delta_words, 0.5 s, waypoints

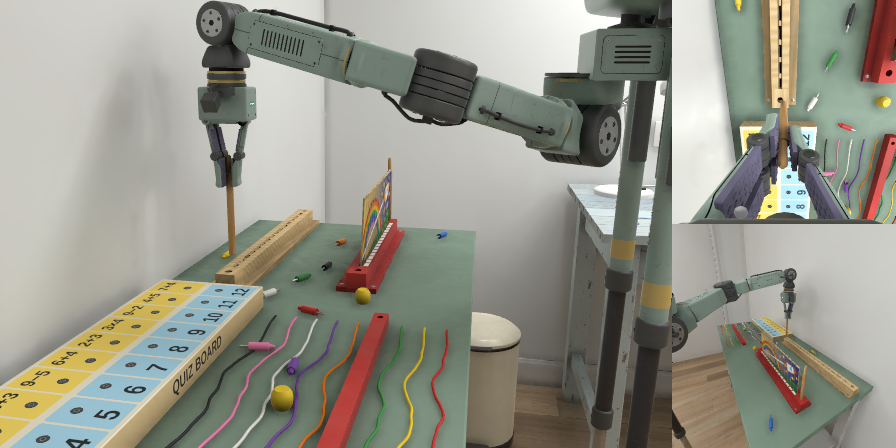R -179 180 1092, 0 100 0, 98 0 -21, 9. Base. Camera 1145, 0 23 97, 100 0 0

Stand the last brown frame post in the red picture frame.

R right 189 down 6 away 7 tipaway 0 close 9 B500500500
